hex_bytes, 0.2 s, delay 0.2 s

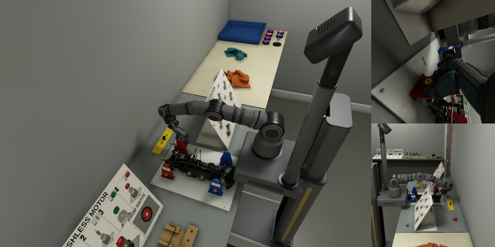R -83 1017 910, -12 90 -41, 92 -5 -39, 11, tips 12 24 103, 13 58 105, 5 37 54. Base. Camera 1066, -4 68 73, 100 6 0

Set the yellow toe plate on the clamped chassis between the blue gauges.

7FD7FE7EE800800800C6180C8117FD8008008008007FC81D800800800
